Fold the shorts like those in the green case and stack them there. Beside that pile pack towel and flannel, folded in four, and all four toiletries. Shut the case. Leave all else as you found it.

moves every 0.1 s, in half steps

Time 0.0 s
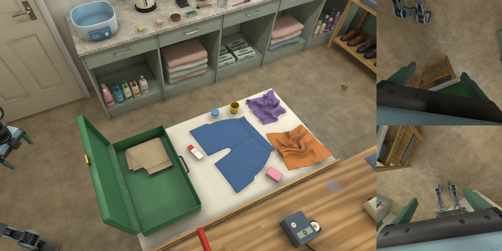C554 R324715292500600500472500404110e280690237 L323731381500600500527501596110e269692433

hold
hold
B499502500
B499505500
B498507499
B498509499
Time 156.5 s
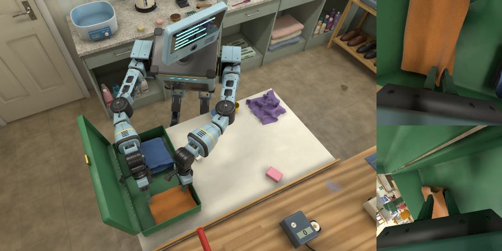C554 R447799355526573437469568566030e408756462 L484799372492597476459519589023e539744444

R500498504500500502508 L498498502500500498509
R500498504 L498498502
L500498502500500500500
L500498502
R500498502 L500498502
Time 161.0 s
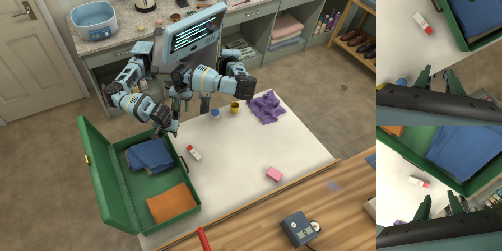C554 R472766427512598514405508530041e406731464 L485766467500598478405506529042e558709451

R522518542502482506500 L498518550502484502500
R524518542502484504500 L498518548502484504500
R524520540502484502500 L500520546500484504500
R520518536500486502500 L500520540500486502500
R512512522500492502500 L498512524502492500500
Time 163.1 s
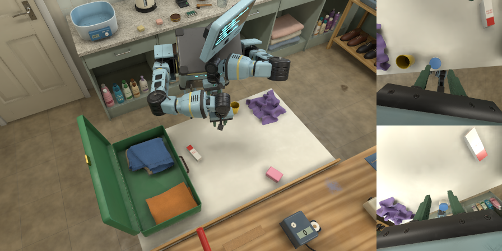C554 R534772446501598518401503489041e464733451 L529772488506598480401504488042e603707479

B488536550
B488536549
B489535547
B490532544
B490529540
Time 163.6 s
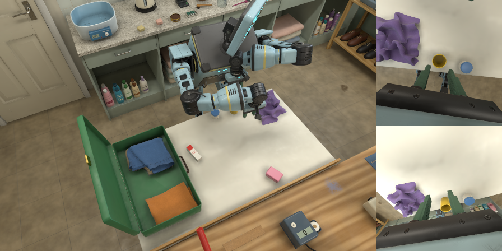C554 R577772461498598518405503469041e502733452 L564772502510598481405503469042e635707504

B491527536
B493523532
B494519526
B495515520
B497510514
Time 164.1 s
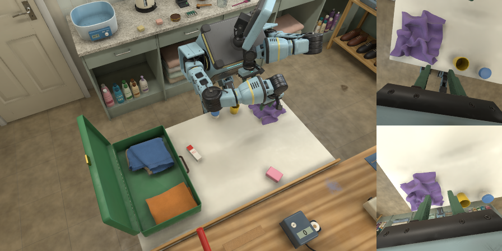C554 R598772473496598517409503459041e526733456 L581772512512598483409504458042e651707523

B499505508
hold
hold
hold
hold
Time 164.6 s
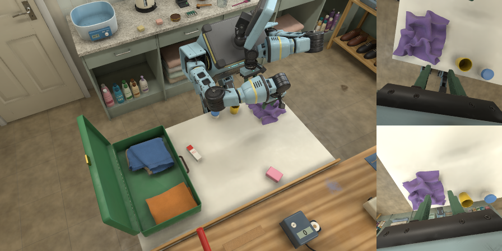C554 R601772475496598517409503458041e528733457 L583772513512598483410504457042e653707525

hold
hold
hold
R506506500500510500500 L502508502508510504497
R512514498502520502500 L506516502518520508496
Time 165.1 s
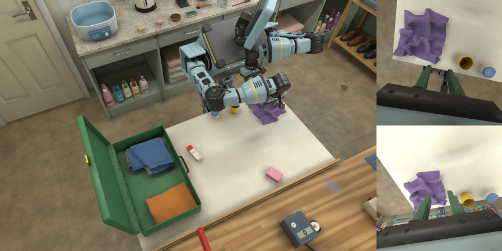C554 R601773475496598517407503462041e528733457 L583773514510599486408504462038e654708525

R516518496502524502500 L508518502522522510500
R516522496502522502500 L506520502520522508500
R508536500502514502500 L504536502512514506500
R502554500 L502556502504504502500
R500564500 L500564500
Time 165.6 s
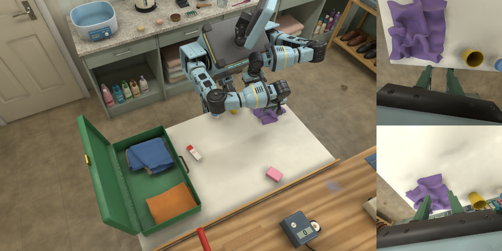C554 R604783474497598520403502475041e530738457 L584783514503600498403502474038e660719523

R500564500 L498564500
R500564500 L500564500
R500564500 L502564500
R500564500 L502564500e494528490
R500558498e496524500 L500560500e490526492
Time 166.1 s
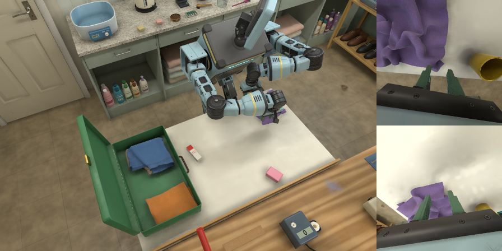C554 R604801475497598520403502475041e529748456 L584801514503600498403503474038e659729519

R500536500 L500536500e498518494
R502510498498500498500 Le498508498
L500500500
R500498500
hold
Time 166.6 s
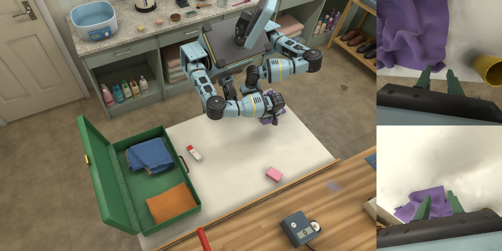C554 R604804474498598519403503475041e529749456 L584804514503600497403502474038e658731518

hold
hold
L498500500
hold
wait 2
R498502502500500500497 L492498496500500500497
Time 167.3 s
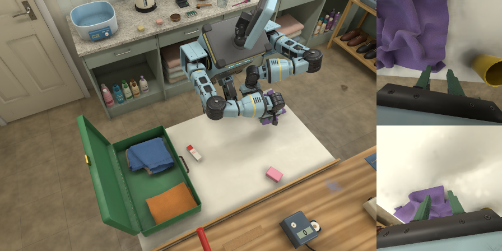C554 R604804474498598519403503475041e529749456 L584804514503600497403502474036e658731518

R496504502 L484498492500500500496
R494504502 L480498490
R494504502 L482500490
R498508502 L490508494
R500512500 L498516498
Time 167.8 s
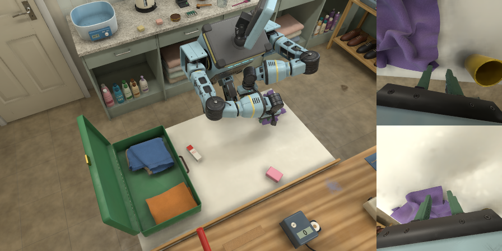C554 R603805475498598519403503475038e528750456 L580804512503600497403502474034e654732516

R502512500500500500497 L500520500
R500510500500500500497 L500520502
R500510500 L504514502
R500508500 L508510504
R500508500 L510508504
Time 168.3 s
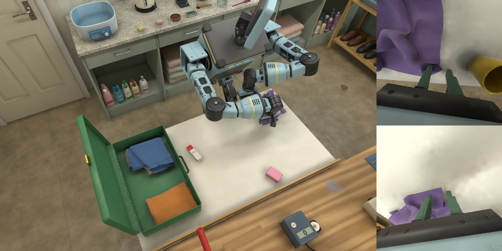C554 R603808475498598519403503475035e528752456 L581808513503600497403502474034e655734515

R500508500 L508506504
L506504502
hold
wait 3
R500502500
R500504500 L500502500
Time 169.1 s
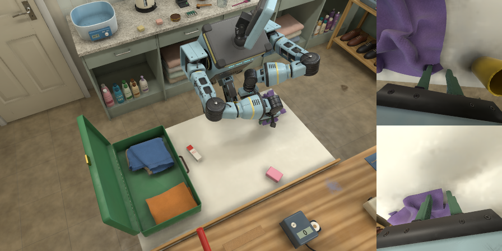C554 R603809475498598519403503474035e528752456 L582809513503600497403502474034e656735516

hold
L500502500
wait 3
R500502500 L500504500
R500504500
L500504500
hold
hold
R502502500500500500497 L502504500500500500496
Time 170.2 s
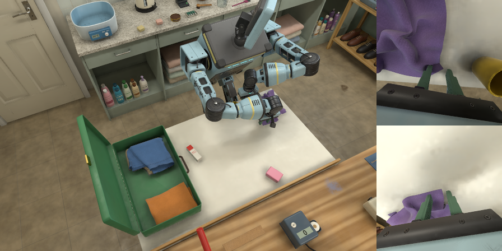C554 R603809475498598519403503474035e528753456 L582809513503600497403503474034e656735516

R504502500500500500492 L504504502500500500492
R506502502 L504504502
R504502502500500500494 L504504502500500500494
R504502502 L506504502500500498500
R504504500502500498496 L506504502500500498497
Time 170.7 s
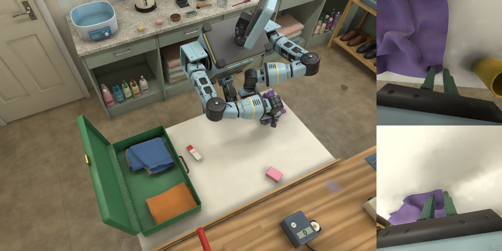C554 R604809475498598519403503474021e529753456 L583809513504600497403503474020e656735516

R506504500
R506502500500500500494 L504504500500500500496
R506502502 L506504500
R506504502500500500493 L506504502500500500494
R508502502500500498493 L510504502500500498494
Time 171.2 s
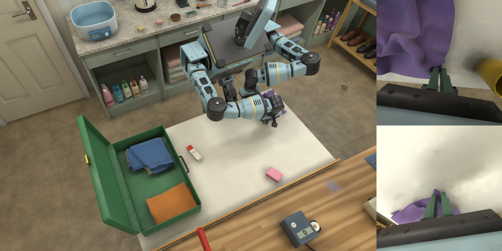C554 R605809476499598519403504474011e530753456 L584809514505600498403504474006e657735517

R510502502500500498495 L510504502500500498495
R508502502502500498495 L508504502
R504502500502500498495
hold
hold
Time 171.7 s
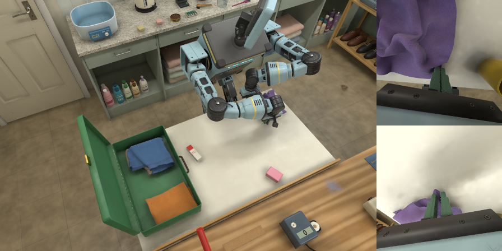C554 R607809476500598520404505474010e530753457 L585809514506600498403505474002e658735517

hold
R500500500 L502500500
R504486496498498500500 L504486500500498498500
R508468492498496498500 L508470498500494498500
R510458490498494496500 L508458498500494496500e502468508
R508456490498494496500 L506456498500494496500e500464508
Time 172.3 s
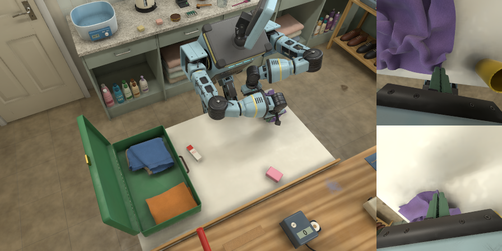C554 R608804475501598519404506472003e531750457 L587804514507600498404506471002e658731518

R508454488498494494500 L506454496500494496500e498468508
R508454486500494494500 L508454496502494496500e500468510
R510454484500494494500 L508454496502494494500e502466510
R510452484498494494500 L508452494502494494500
R510450484498494494500 L508450494502494494500
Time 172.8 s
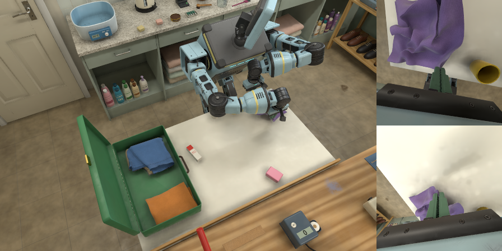C554 R611791471505598518407511466003e531744457 L589791513512599499407511466002e658722521

R510450484500494494500 L508450494502494494500
R510450484500494494500 L508448492502494494500
R510448480500494492500 L508448492502494494500
R510446480500494490500 L510446492504494492500
R510444478500496490500 L510444492504494492500
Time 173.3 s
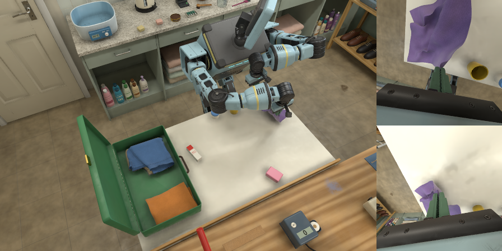C554 R614775465512598518410519460003e532738457 L592775510519598503410518461001e657714524

R512442476500496490500 L510442490504494492500
R514442476500494490500 L510442490504494490500
R514440476502498490500 L510440488504498490500
R512444476502502490500 L510444490504502490500
R508464484 L506466494
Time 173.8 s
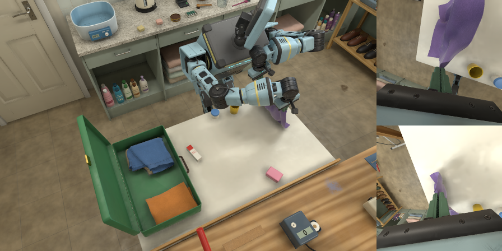C554 R617761459520596520413527459003e533732459 L594761508526596506413526459001e654706526

L502488498502500498500
hold
hold
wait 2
R498500500
hold
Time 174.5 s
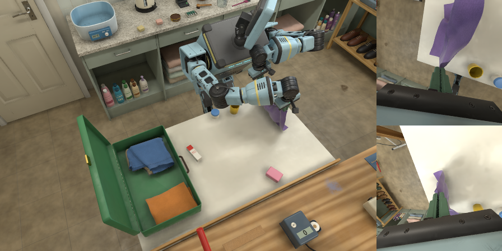C554 R617759458521596519413527459003e534731459 L594759507527596507413527460001e654706526

hold
hold
hold
hold
hold
hold
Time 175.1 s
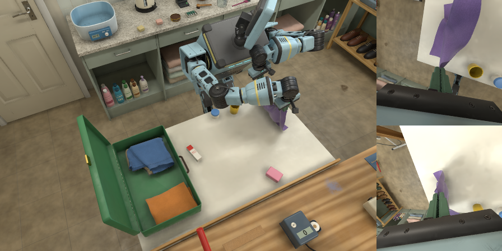C554 R617759458521596519413527460003e534731459 L594759507527596507413527460001e654706526

R504476484498500498500 L502476488498500508500
R508454466496500498500 L504454478496498516500
R508446462496502498500 L502446476494498518500
R506450466496502498500 L500450478494500518500
R500452468496500498500 L496452478496500516500
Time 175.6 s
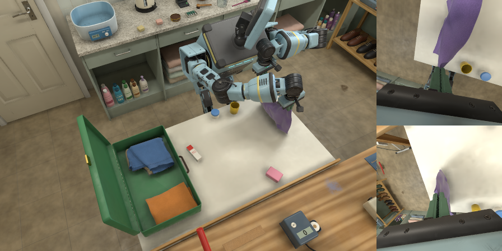C554 R618749451522596517413527460003e538724463 L594749502515599504410515458001e658705530

R498456468496500498500 L492456480496500514500
R494462470496502498500 L490460480496500510500
R490464474496502500500 L486464482498500510500
R488466474496500500500 L482468482498500510500
R484470474494500502500 L480468482498500508500
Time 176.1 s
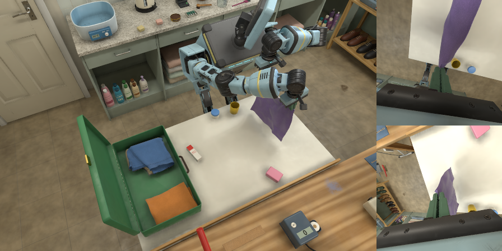C554 R616738443523596514413527459003e541717467 L591738497504600501409504458001e657703530

R480472474494502502500 L476472482498500506500
R478476476496502502500 L474476484498500504500e478484498
R484486486 L484486492
R496496496 L494496498
hold
